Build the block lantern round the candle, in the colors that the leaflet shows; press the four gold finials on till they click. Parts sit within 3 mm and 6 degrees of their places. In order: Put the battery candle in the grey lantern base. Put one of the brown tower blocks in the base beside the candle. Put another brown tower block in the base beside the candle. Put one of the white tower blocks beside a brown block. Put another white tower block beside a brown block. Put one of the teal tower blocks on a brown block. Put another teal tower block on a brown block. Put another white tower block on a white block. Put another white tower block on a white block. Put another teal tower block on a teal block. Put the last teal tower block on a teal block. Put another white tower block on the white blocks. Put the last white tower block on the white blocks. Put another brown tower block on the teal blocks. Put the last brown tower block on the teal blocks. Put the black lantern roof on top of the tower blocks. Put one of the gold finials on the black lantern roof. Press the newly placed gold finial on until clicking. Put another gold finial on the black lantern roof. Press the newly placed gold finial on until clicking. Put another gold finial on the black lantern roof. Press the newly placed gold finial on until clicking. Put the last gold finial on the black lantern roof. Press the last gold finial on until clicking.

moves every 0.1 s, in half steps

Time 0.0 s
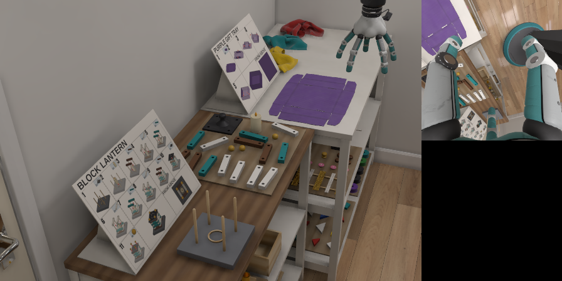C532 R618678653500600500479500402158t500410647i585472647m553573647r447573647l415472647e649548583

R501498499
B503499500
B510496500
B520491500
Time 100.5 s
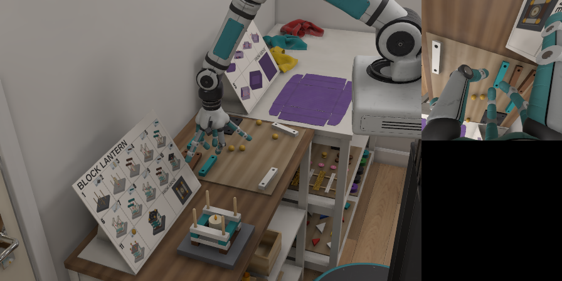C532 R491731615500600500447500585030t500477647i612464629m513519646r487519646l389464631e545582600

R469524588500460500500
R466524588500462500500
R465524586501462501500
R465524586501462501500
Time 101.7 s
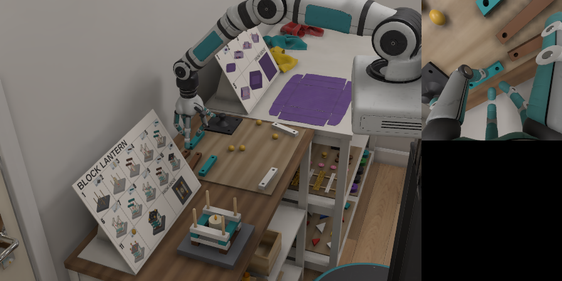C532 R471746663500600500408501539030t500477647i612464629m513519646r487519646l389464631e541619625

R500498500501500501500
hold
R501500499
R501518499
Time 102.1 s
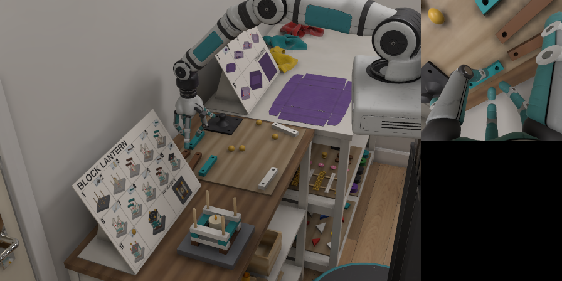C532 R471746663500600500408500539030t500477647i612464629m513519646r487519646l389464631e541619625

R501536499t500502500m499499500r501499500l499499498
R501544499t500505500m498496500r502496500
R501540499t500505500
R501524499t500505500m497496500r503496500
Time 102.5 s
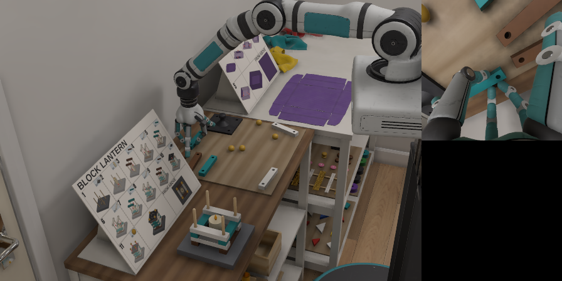C532 R471755663500600500408500539024t500480647i612464629m512516647r488516647l391464633e540627625

R501508499t500501500m500499500r501498500
Rt500504498i499500501m499498499r501498499l497499497
Rt500507496i494502505m498496497r502496497l499500500
Rl502501502
Rt500507497i494502505m498495498r502495498l504502503
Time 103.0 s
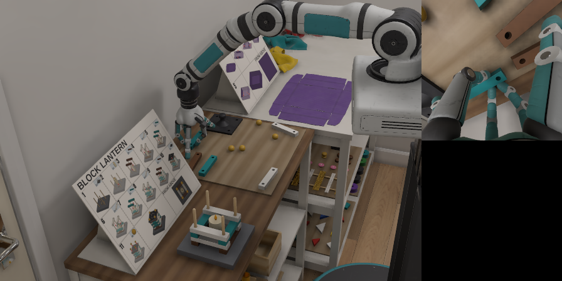C532 R471756662500600500408500539022t500482647i608465633m511516646r489516646l392464633e540628625

Ri494502505l505502504
Ri494502505l505502504
Ri494502504l506502504
Ri494502504
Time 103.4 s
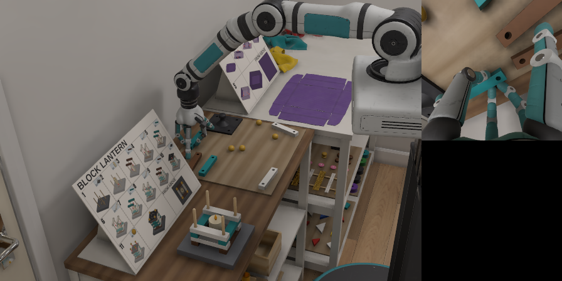C532 R471756662500600500408500539021t500482647i602467638m511516647r489516647l398467638e540628625

hold
Ri495502503l504501502
R503486497
R503464497i496501502m499495498l504501502
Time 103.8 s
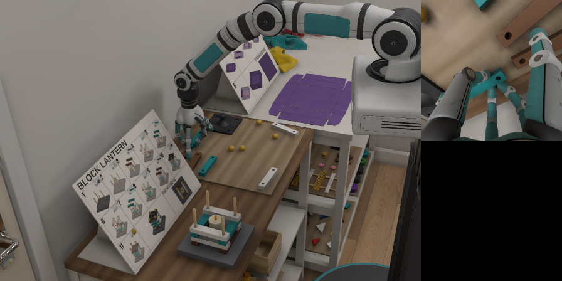C532 R471755662500600500408500539021t500482647i596469642m511516647r489516647l403468641e540627625

R501436499
R503410497
R504396486
R504394466
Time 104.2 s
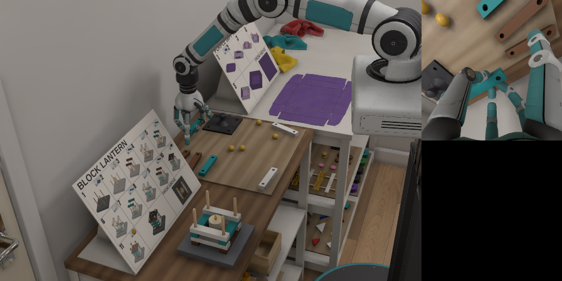C532 R471738661499600500408499539021t500482647i594469643m511515647r489515647l405469642e542611624

R506410441m499495498r501494498l501501501
R508432420
R509454403
R509472394
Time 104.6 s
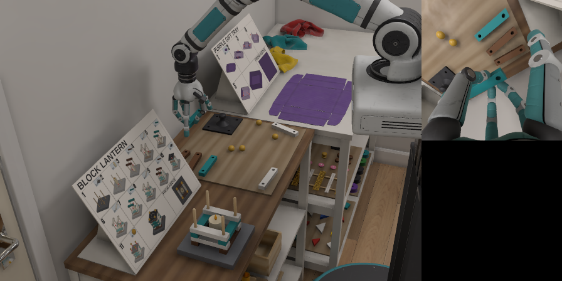C532 R472723645500600500408499539021t500481647i594469643m511515647r489515647l406470643e544593615

R510482391
R510486391
R510486391
R510486391
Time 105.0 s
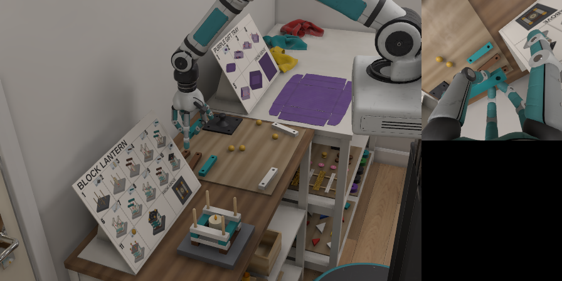C532 R474720622500600501408500539021t500481647i594469643m511515647r489515647l406470643e544585603

R512486392
R512486392
R510488391
R510490391
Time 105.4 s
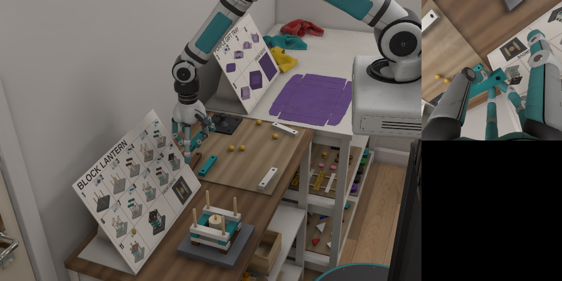C532 R476718598500600501408500539021t500481647i594469643m511515647r489515647l406470643e545580590

R510490391500502500500
R511492393
R511496393
R510498391497500500500
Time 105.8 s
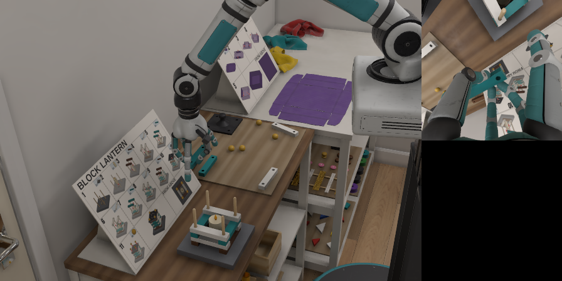C532 R477717574500600501408499540021t500481647i594469643m511515647r489515647l406470643e546578578

R510500391
R511502393
R511504393m500495498r500494497
R511506393
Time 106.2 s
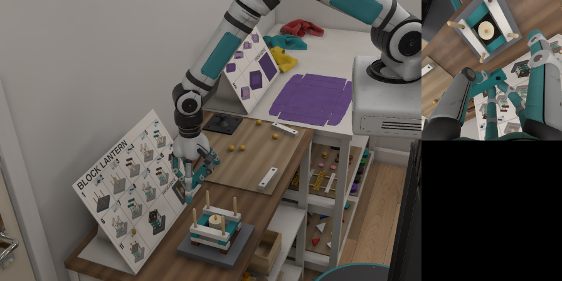C532 R479717551500600500408500540021t500481647i594469643m511515647r489515647l406470643e547579566

R512508406
R508506428
R505502458
R504498483
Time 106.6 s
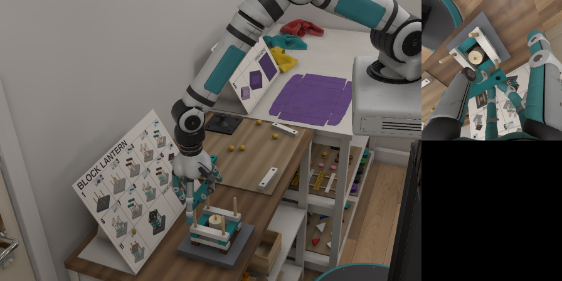C532 R480719534500600500408500540021t500481647i594469643m511515646r489515646l406470643e547582558

hold
hold
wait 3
R503498503
hold
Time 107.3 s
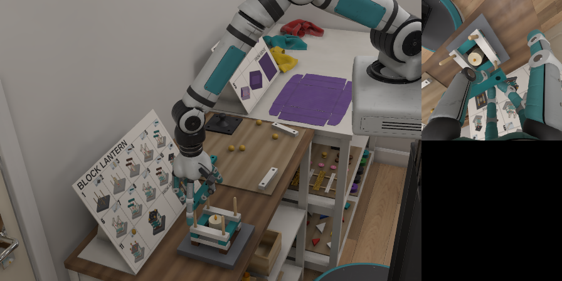C532 R480719534500600500408500540021t500481647i594469643m511515646r489515646l406470643e547582558

hold
hold
R503506503
R503514503500498500500
R503518503t500508496m501495499r500495499
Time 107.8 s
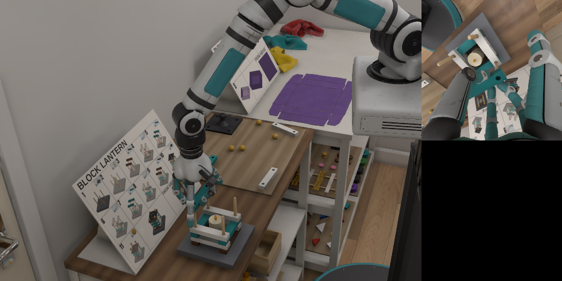C532 R480721534500600500408500539021t500481647i594469643m511515646r489515646l406470643e546583558

R501518501
R503526503
R503534503
R501546501
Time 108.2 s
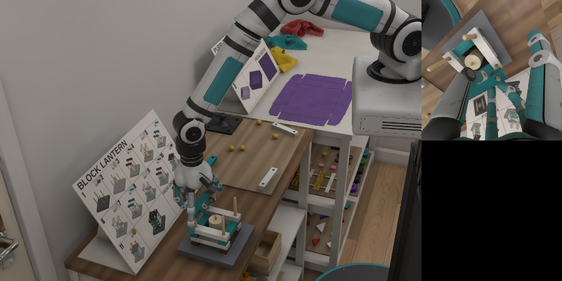C532 R480728535500600500408500539022t500481647i594469643m511515647r489515647l406470643e544587557

R503554500t500506497m500496499r500496498
R503546500t500502499m500499499r500499499
R501530501t500499500m500501500r500501500
R503514503m501501500r499501500
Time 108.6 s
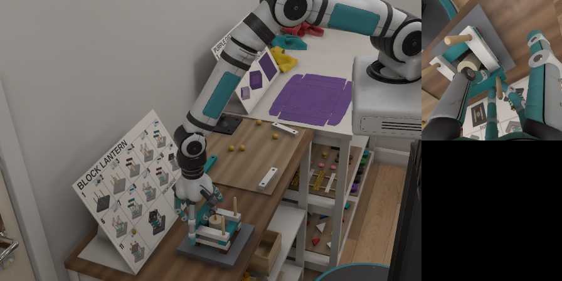C532 R480737534500600500408500539023t500480647i594469643m511516647r489516647l406470643e541594556

Rt500499500
Rm501501500r499501500
Rt500497500m502502500r498502500
Rt500497500m502503500r498503500
Ri503499498m502502500r498502500l497499498
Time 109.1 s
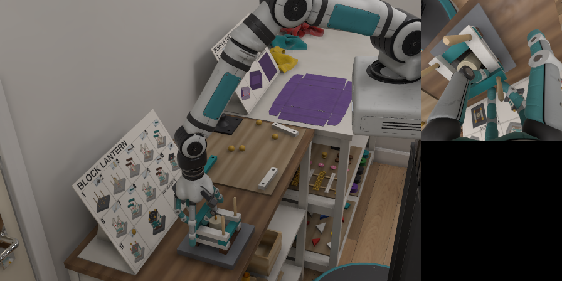C532 R480737535500600500408500539028t500477647i594469643m513518647r487518647l406470643e541595556

R503494500t500499499i511497493m501501500l489496493
R503474500i514495490l487496491
R503450503i514496490l488496491
R503420506i509497493l490497492
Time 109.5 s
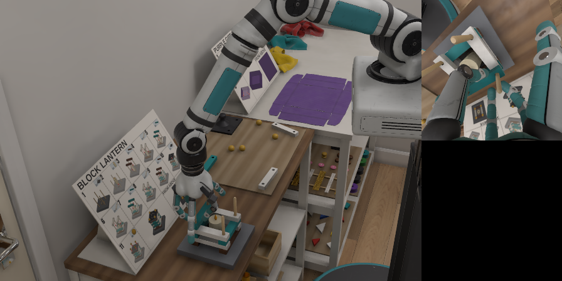C532 R480732534500600500408500539031t500477647i606465634m514519647r486519647l395466636e542591556

R502404514i506498495
R503428548l495498496
R504468585
R502504606
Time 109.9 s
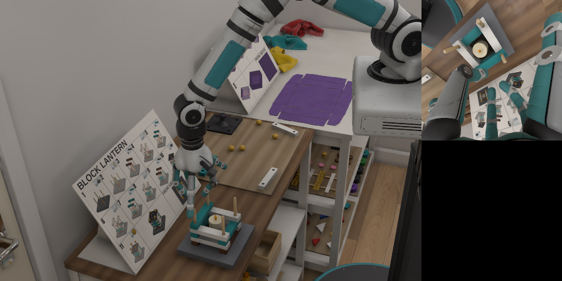C532 R481719544500600500408500539031t500476646i612464630m514519647r486519647l387463629e547580563

R500522610
R506530611
R505530609
R505530609
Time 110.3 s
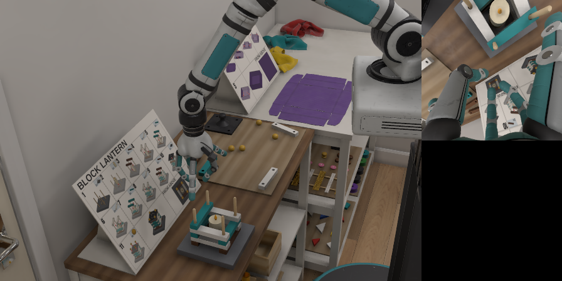C532 R481724567500600500408500539031t500476646i612464630m514519647r486519647l387463629e544581575

R503532611
R503532611
R503532611
R505534609
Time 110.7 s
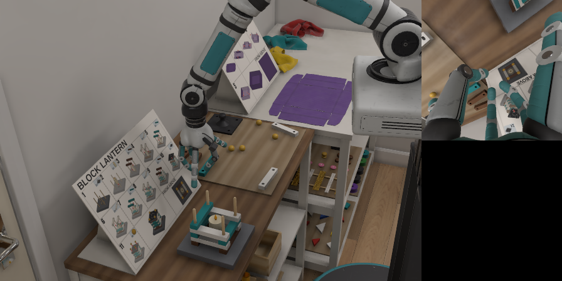C532 R481732591500600500408501539031t500476646i612464630m514519647r486519647l387463629e541586588

R505534609
R503536608
R504538599
R504542570
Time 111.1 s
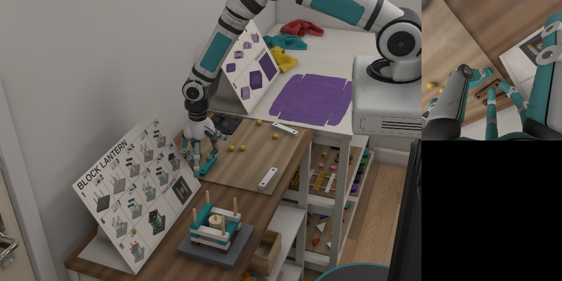C532 R481740613500600499408501539031t500476646i612464630m514519647r486519647l387463629e539594601

R502542538501500501500
R501526513
R503508503
hold
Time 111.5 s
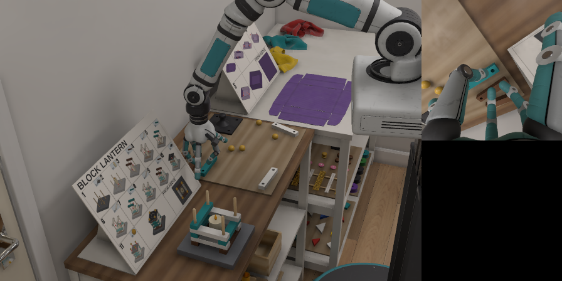C532 R481746618500600500408500539031t500476646i612464630m514519647r486519647l387463629e537599604

hold
R500518500
R500538500t500501500m498498500r502498500
R503546500t500505500m496495499r504495499
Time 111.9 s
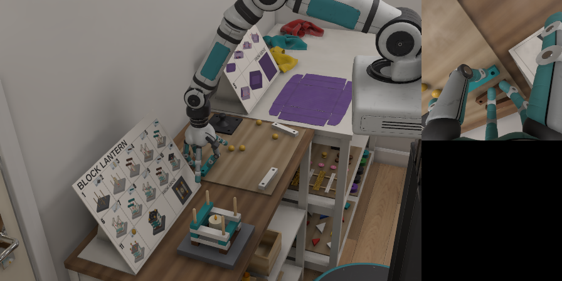C532 R481750618500600500408500539031t500477646i612464630m514519647r486519647l387463629e536602604

R503540500
R503524500t500505500m497495500r503495500
Rt500501500m500499500r499500500
Rt500504498i499500501m499498499r501498499l501500501
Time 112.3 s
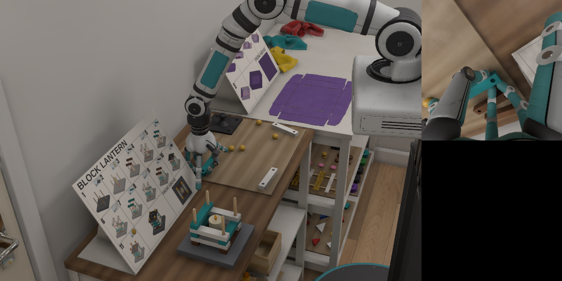C532 R482756618500600500408500539022t500480647i612463630m510515647r489515647l387463629e535607604

Rt500506496i494502505m498496497r502496497l504501504
R501496501l507502506
R501476501t500506498i494502505m498495498r502495498l507503506
R501452501t500506498i494502505l506502505
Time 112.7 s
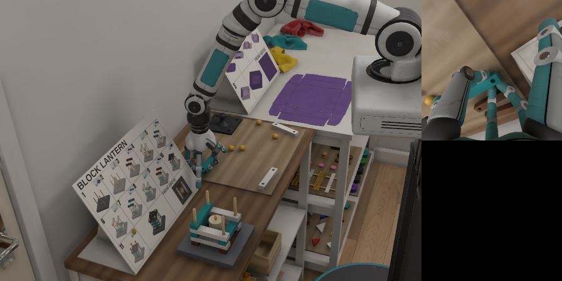C532 R481753618500600500408500539021t500481647i606465635m510515646r490515646l394465635e535606604

R501422501i494502505l506502505
R503402500i494502504l506502505
R505392493i494502504m499495498l504501503
R506392483l501500500
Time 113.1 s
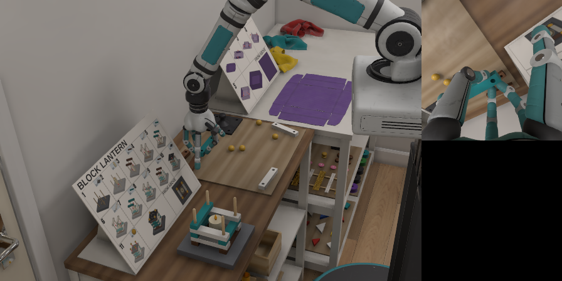C532 R482732617499600500408499539021t500481647i599468640m510515647r490515646l399467640e541590603

R509402462i495502503
R513416440r501495498l500500499
R517440417l504501502
R518460403i497501501l506502504
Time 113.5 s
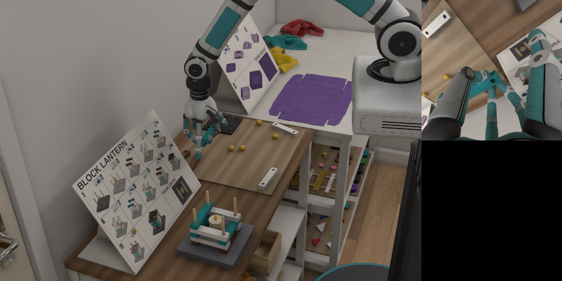C532 R484717603500600500408499539021t500481647i595469642m510515647r490515646l401468640e548576595

R519480396l506502504
R521492395
R522498393
R524500395
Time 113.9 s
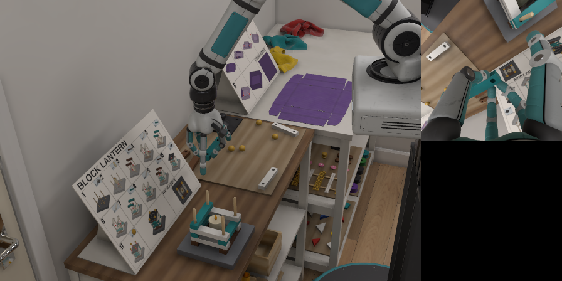C532 R488715580500600501408500539021t500481647i593470643m510515647r490515646l406469643e551572583

R522500396
R521500395
R522502393499502501500
R522504393
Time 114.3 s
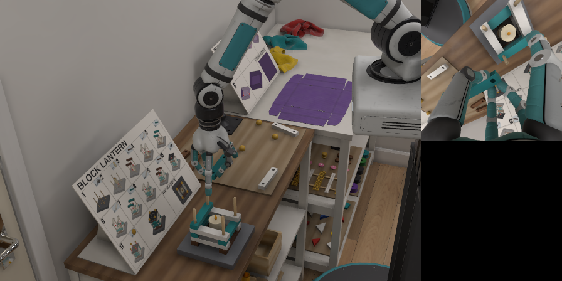C532 R493716557499600501408499540021t500481647i593470643m510515647r490515646l406469643e552571571

R521504395
R521506395499500499500
R522506396
R520508400
